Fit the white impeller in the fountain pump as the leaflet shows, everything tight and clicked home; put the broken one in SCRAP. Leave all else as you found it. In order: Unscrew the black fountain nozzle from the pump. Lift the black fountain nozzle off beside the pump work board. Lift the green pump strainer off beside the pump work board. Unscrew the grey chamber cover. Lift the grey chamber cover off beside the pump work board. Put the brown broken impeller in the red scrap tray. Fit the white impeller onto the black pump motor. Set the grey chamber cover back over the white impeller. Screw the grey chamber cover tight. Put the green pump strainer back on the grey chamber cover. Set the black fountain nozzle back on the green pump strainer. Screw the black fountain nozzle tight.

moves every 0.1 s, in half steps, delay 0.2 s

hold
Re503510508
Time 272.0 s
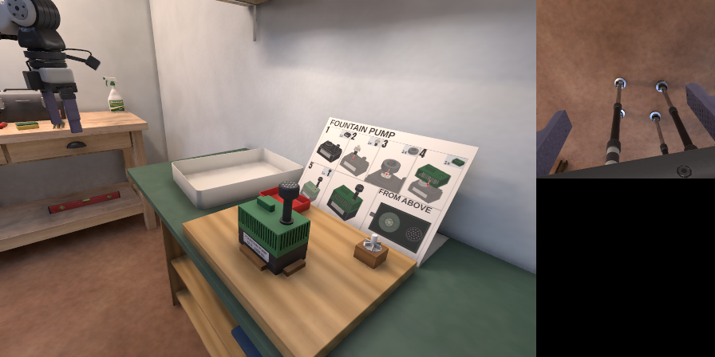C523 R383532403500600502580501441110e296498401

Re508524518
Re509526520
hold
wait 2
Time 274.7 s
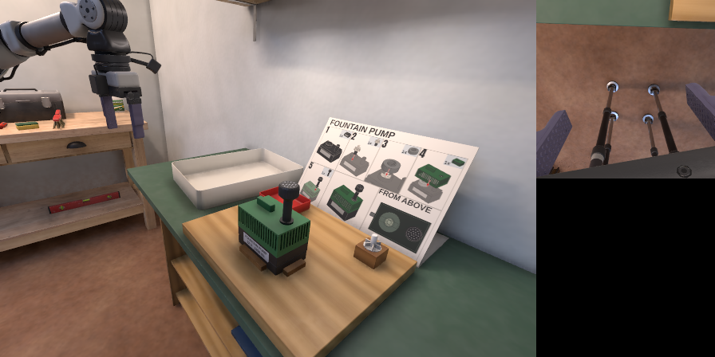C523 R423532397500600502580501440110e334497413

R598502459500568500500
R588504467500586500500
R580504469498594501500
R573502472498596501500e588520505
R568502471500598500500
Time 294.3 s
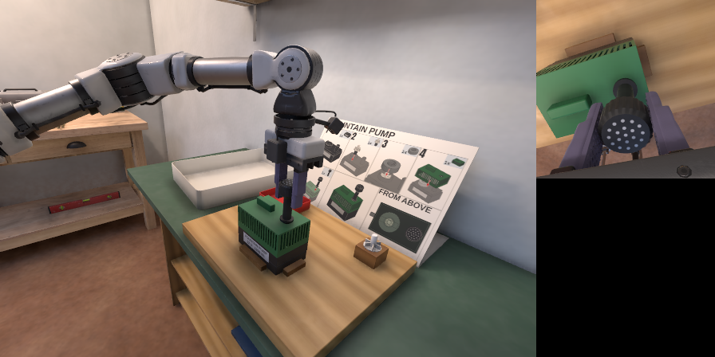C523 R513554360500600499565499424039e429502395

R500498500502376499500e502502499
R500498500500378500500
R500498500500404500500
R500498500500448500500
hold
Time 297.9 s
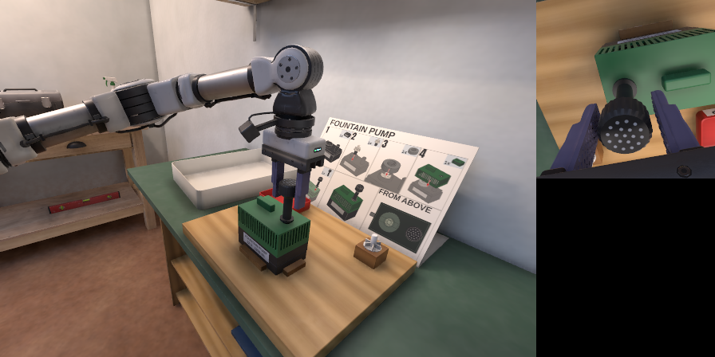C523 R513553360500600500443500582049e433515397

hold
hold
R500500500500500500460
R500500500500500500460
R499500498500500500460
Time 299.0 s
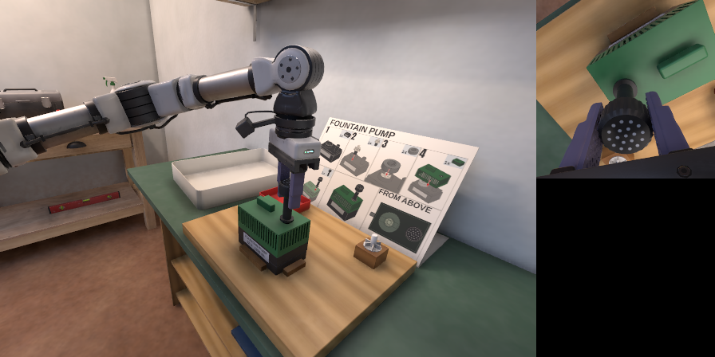C523 R513553360500600500463500593039e433516397

R500500500499378498500
R500500500499376498500
R500500500499376498500
R500500500501378497500
R500498500501378497500
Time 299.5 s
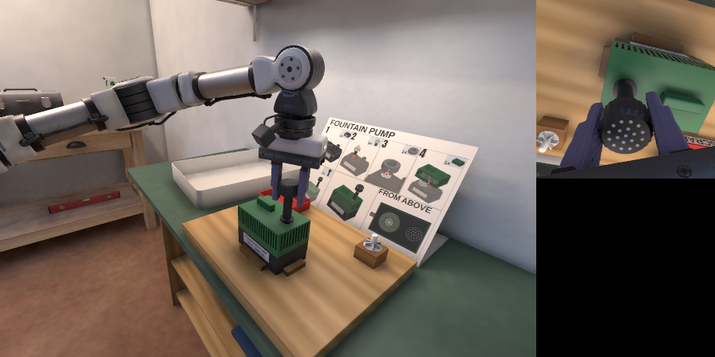C523 R513553360500600500405500532039e432513397

R500498500501376497500
R500498500501376497500
R500498500501376497500
R500498500501376497500
R500498500503376497500
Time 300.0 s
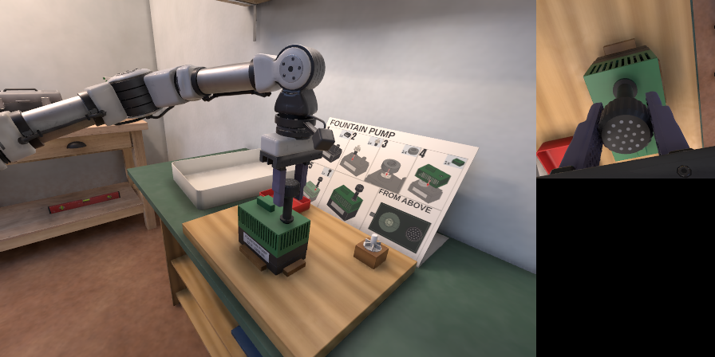C523 R513553360499600499420499439039e431509396

R500498500503378497500
R501498502504378499500
R501498502504376499500
R498498501504376499500
R498498501502376499500e499488496
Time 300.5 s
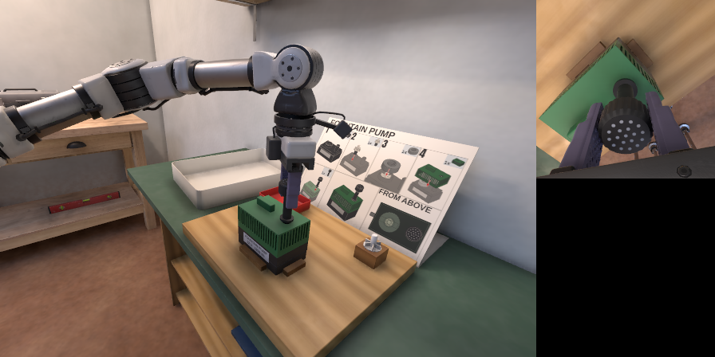C523 R513553360500600499517499401039e430505396

R498498501503376501500
R500498500503376501500e502492493
R500498500502378499500e504504499
R500498500500378500500
R500496500500402500500
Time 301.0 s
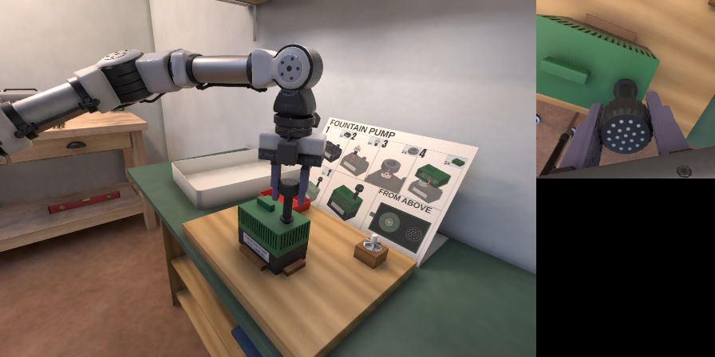C523 R513553360501600500598499480039e429501395

R498494501500448500500
R499494498
R500498500
hold
hold
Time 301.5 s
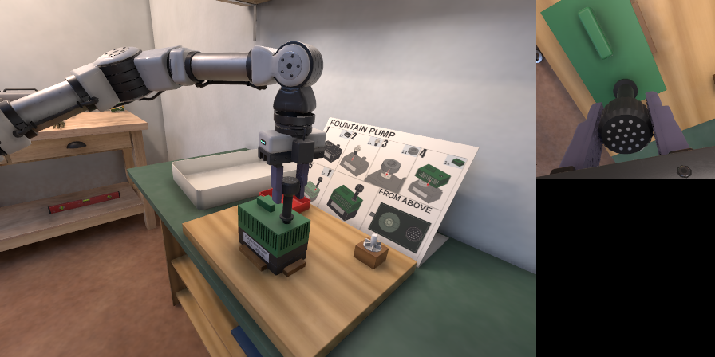C523 R512552360500600500590500544039e429500394

R501480497500502500500
R505460490500506500500
R524460463500522500500
R540478436500538500500
R551500418503556501500
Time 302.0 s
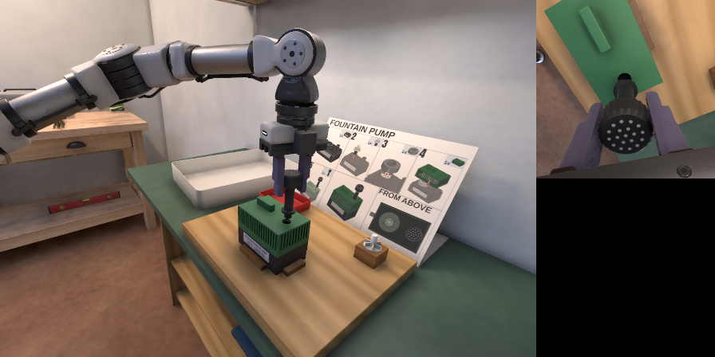C523 R513547359500600500591500541039e429499393

R552518420502568499500
R540546436500574500500
R525574460500574500500
R513594481500572500500
R504600494500564500500
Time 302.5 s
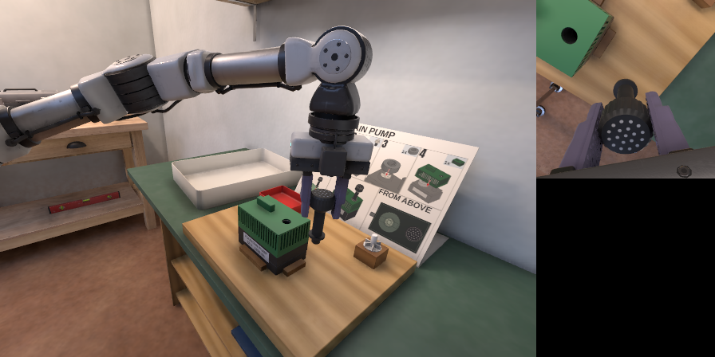C523 R524552341500600500599500488039e442504378

R500588500500546500500
R500570500500528500500
R500546500
R500530500
R498514501
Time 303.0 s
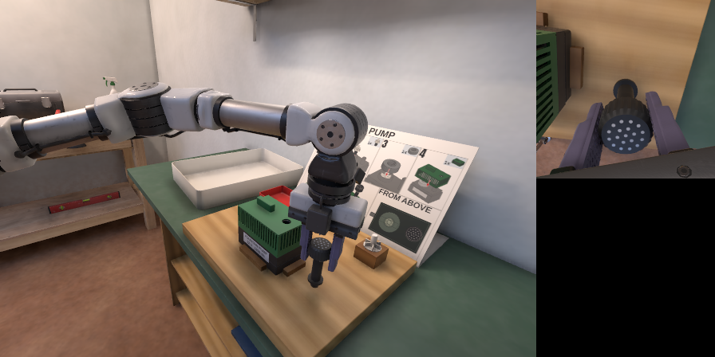C523 R526573339500600501585501448039e445515380

hold
hold
hold
R500502500500500500535
hold
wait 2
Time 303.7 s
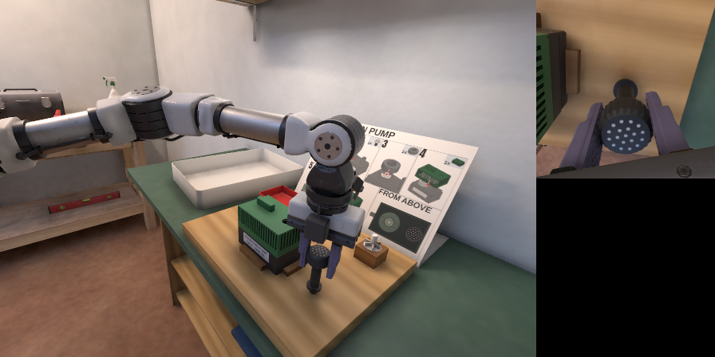C523 R525576339500600500585500448039e445517381

hold
hold
R500494500
R500474500
R501448502
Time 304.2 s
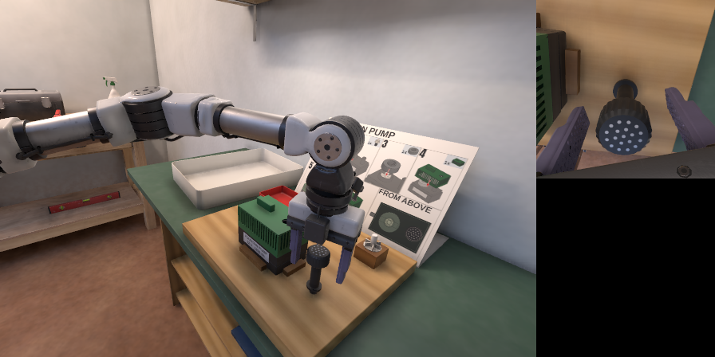C523 R525576339500600500585500448074e445517381

R499422503503502495500
R496412508507506489500
R482420527513512483500
R463442548522516476500e445454558
R451468562527518472500e433474579
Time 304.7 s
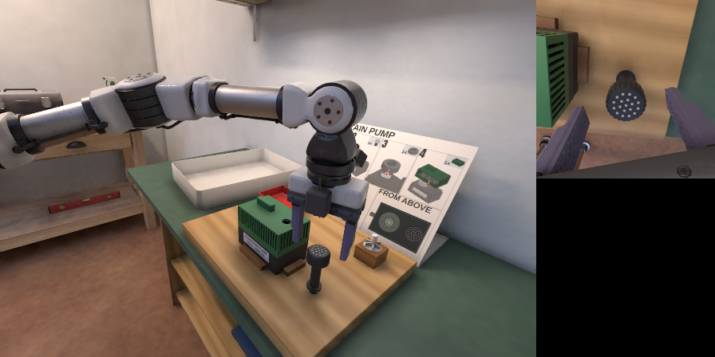C523 R525562340504600502584498446074e443510381

R449486563530520471500e430488580
R450496565532520470500e431504578
R449496563534520470500e431508571
R445496564535518472500e431518567
R446498566534516474500e429514559
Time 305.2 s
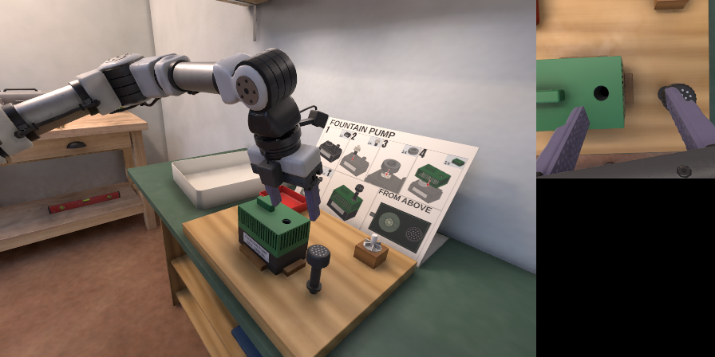C523 R515554353526594521575493434074e427504398

R455516568531514479500e432512550
R470534563526510483500
R489548544516506491500
R506546525
R509530510
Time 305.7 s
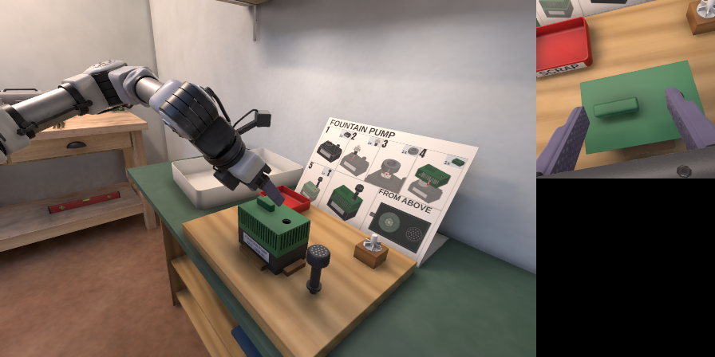C523 R502556371553575541562499422074e409507413

R505512503500500500500
hold
hold
hold
R499500498
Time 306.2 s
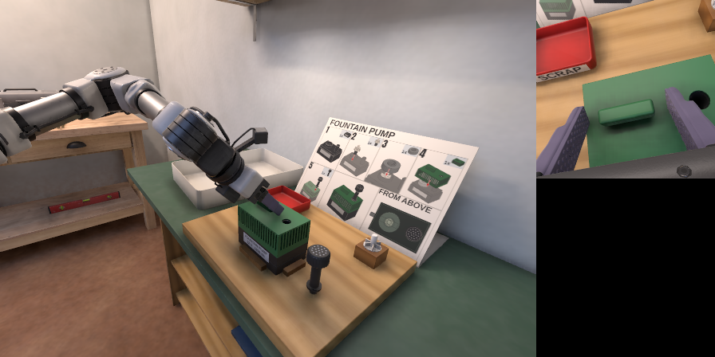C523 R503563374554573542561500421074e409510414

R499500498500498500500
hold
R500500500
hold
R500500500500500500460
R500500500500500500460
R500500500500500500460
hold
R500500500500500500460
